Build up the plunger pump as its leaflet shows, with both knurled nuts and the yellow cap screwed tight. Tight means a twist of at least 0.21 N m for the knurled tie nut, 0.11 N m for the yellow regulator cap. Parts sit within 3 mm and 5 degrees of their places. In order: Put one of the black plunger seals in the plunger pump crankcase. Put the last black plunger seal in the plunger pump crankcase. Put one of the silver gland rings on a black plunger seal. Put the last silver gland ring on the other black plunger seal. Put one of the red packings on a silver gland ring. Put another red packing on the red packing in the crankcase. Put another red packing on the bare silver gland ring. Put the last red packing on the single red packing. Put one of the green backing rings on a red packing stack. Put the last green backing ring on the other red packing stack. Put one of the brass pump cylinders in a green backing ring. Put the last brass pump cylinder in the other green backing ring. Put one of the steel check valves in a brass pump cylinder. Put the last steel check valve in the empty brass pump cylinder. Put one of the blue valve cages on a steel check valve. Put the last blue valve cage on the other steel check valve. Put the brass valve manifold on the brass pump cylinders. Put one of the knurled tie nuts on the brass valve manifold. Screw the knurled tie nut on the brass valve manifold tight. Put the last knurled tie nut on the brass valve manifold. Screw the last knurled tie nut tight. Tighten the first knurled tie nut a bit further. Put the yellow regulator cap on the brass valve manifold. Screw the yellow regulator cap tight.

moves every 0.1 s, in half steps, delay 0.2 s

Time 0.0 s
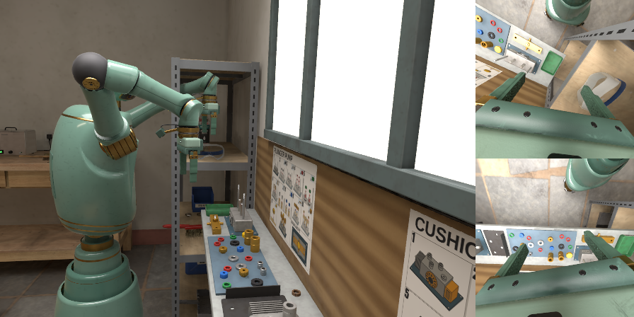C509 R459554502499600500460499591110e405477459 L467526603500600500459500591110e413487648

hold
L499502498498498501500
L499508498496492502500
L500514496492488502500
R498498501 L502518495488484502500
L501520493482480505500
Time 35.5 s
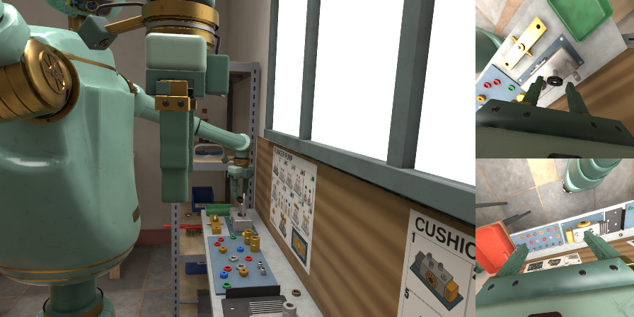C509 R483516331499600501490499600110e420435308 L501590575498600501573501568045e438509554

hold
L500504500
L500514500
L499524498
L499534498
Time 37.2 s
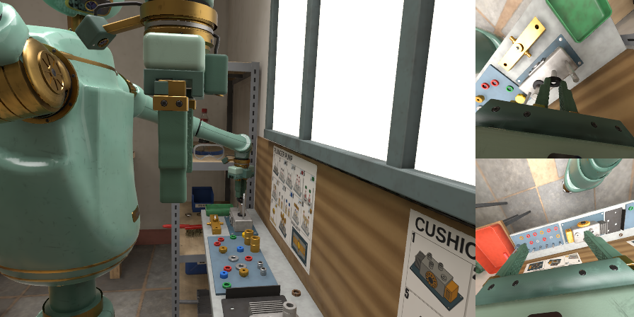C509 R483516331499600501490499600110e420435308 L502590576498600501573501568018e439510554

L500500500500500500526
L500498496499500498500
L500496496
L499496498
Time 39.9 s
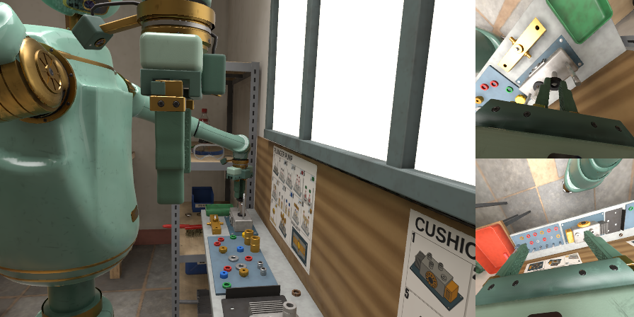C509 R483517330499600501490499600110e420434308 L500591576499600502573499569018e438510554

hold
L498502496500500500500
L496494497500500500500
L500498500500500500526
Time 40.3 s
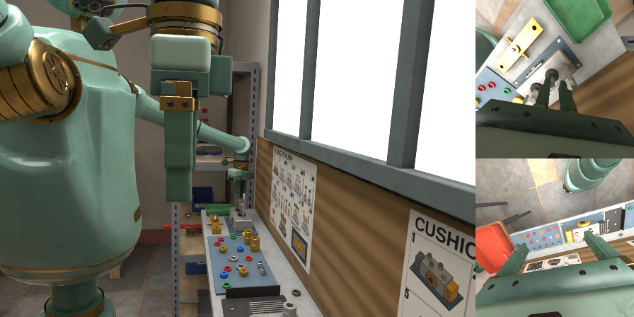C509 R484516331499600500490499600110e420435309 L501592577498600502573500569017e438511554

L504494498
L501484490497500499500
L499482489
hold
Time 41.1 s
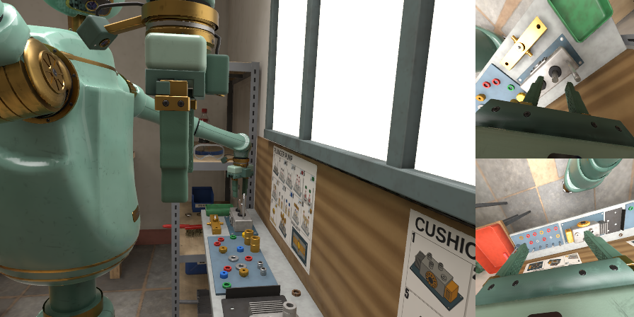C509 R483516331499600501490499600110e420435308 L501589576499600501572500569043e437510554

hold
hold
hold
hold
hold
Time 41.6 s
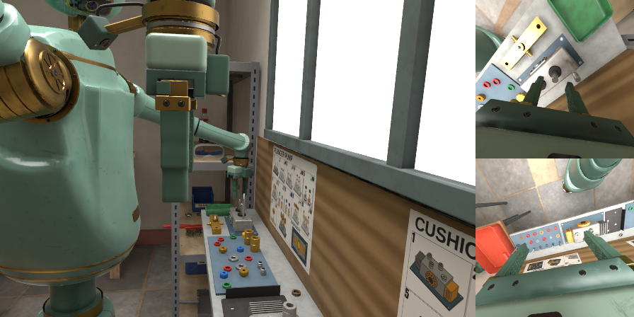C509 R484516331499600501490499600110e420435308 L501589576499600501572501569043e437510554

L502498499
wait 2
L498498496
L492488486
L485480472501500502500
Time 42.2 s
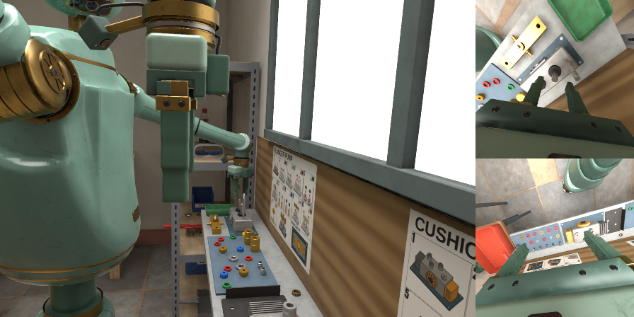C509 R484516331499600501490499600110e420435308 L502589576499600501573501569043e438510554

L475484445
L466494421
L466506407498500501500
L470514402
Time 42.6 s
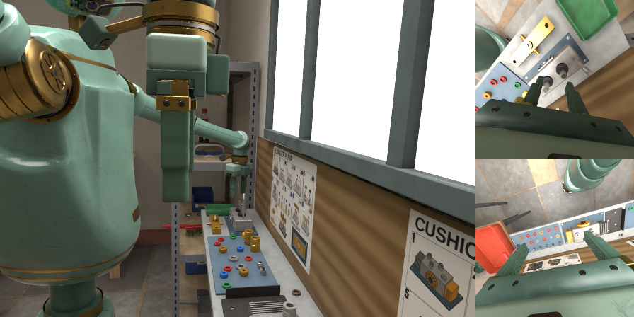C509 R483516331499600501490499600110e420435308 L499586569498600502573500569043e432507557

L474518401
L478522400
L484524399
L489524399498502501500
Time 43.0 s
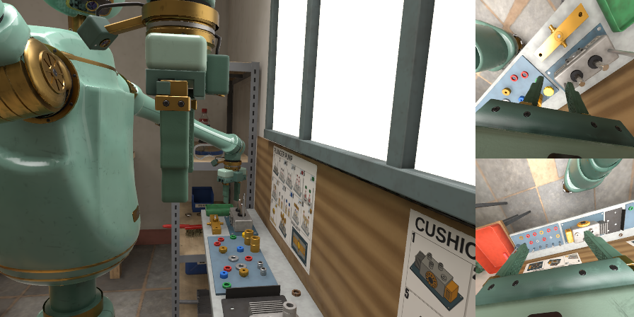C509 R483516331499600501490499600110e420435308 L492589548498600502573500569043e427506559

L494526401e534522484
L500528402
L506528401
L509530402
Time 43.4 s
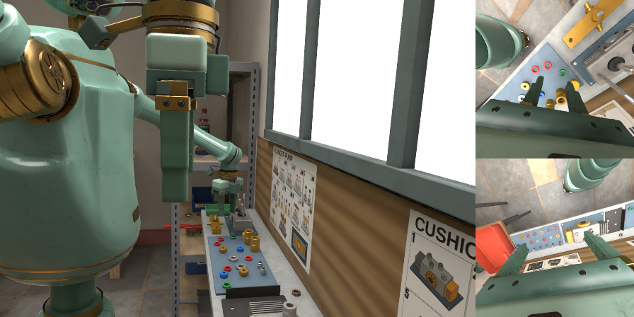C509 R483516331499600501490499600110e420434308 L490595524498600501573500568043e434512555

L515532406
L519534408
L524538414
L526540429
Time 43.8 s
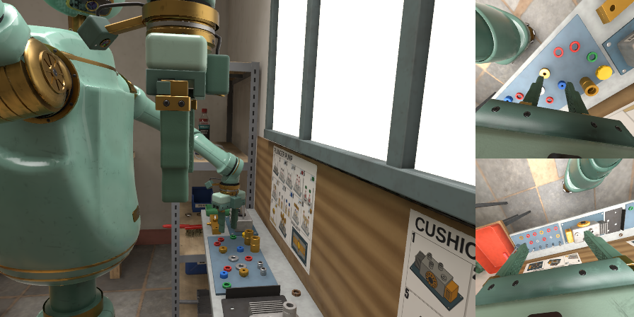C509 R483516331499600500490499600110e420434308 L492601505498600501573501568043e443519549

L516538455
L507530480
L503516496
L500506500
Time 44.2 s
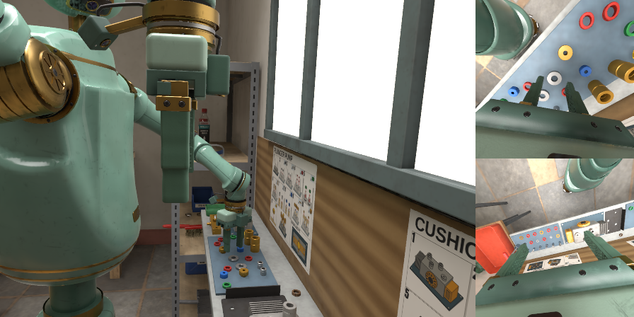C509 R484517331499600501490499600110e420434308 L497610490498600501573501568043e452527538

hold
hold
hold
hold
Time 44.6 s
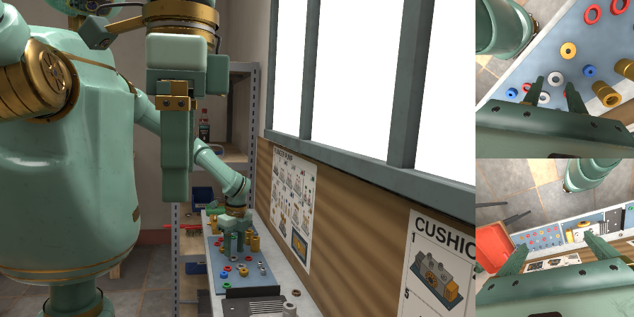C509 R483516331499600501490499600110e420435308 L497612489498600501573501568043e452528537

L499508503
L498518505
L497522504
L500520500
L500512500
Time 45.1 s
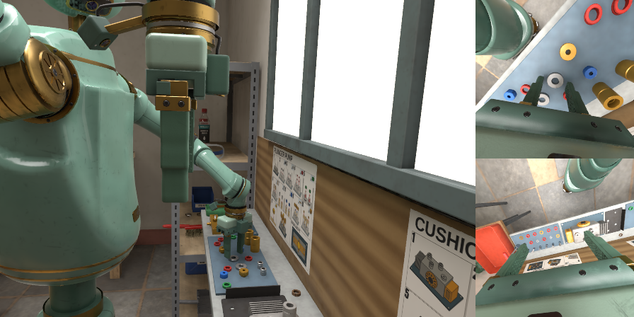C509 R483516331499600501490499600110e420435308 L497614490498600501573501568043e452529536

hold
hold
hold
hold
L500498500500500500460
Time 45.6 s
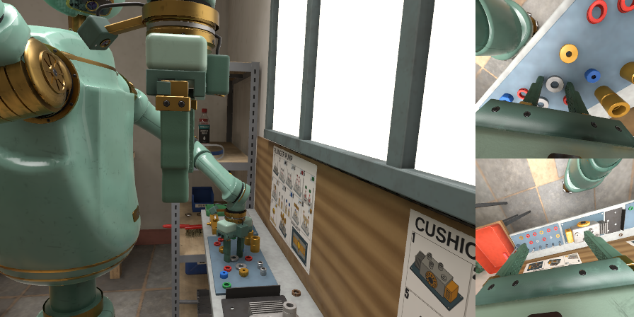C509 R483516331499600501490499600110e420435308 L497617490498600501573501568043e452531535

L500498500500500500460
L500500500500500500462
hold
L499488503
L498468508
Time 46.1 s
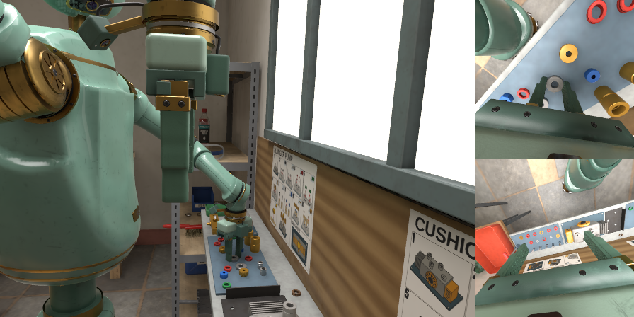C509 R483516331499600501490499600110e420435308 L497617490498600501573501568031e452531535

L498452530
L495444562
L490446587
L489454597
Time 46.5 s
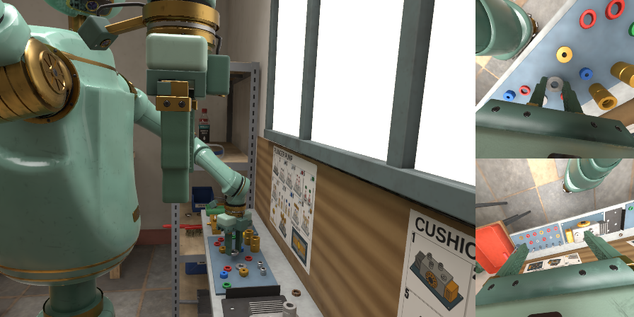C509 R484517331499600501490499600110e420435308 L497611493499600501573500568030e450527539

L488460600
L489462601
L490464603
L492466604
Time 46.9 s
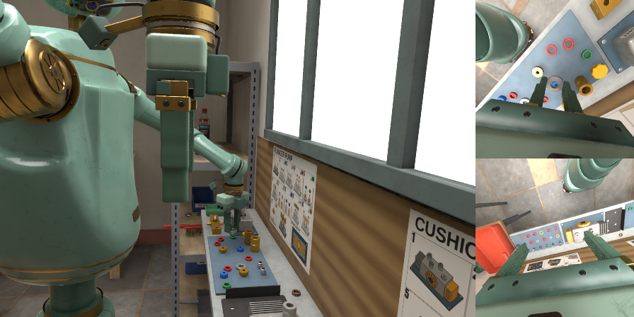C509 R483516331499600501490499600110e420435308 L495601513498600501573501568030e440517550

L495468605
L500470605
L504472605
L511472605
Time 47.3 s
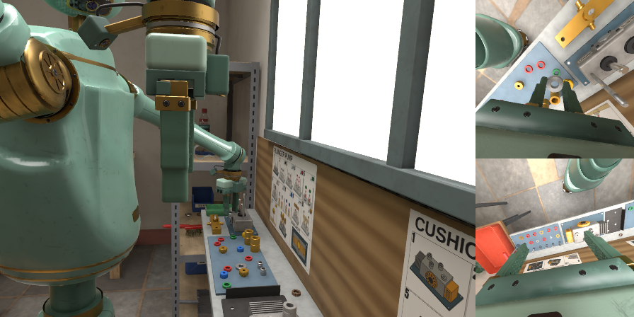C509 R483516331499600501490499600110e420435308 L493593536498600501573501568030e431510557

L518476604
L525480605502502499500e522494495
L530490593
L533504573
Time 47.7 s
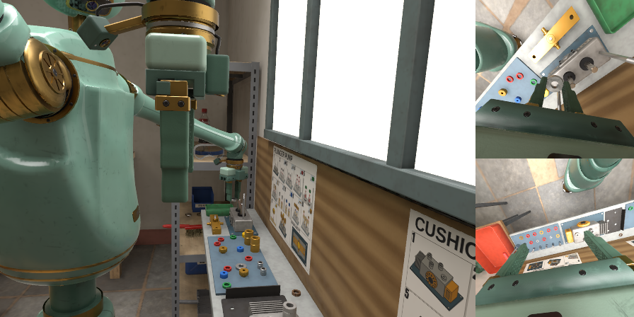C509 R483516331499600501490499600110e420435308 L495587559498600500573502568030e429507558

L525518546
L513524520
L503520505
L499510498
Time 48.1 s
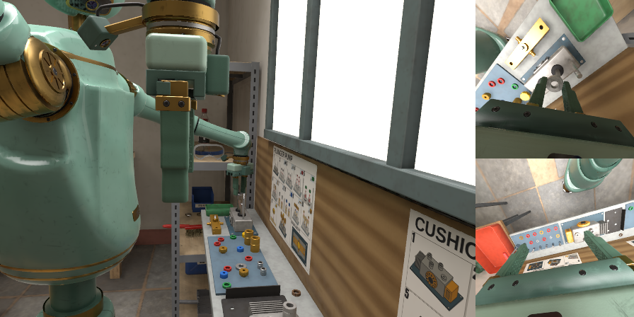C509 R484517331499600501490499600110e420434308 L501588575498600500574502568030e437509555

hold
hold
hold
hold
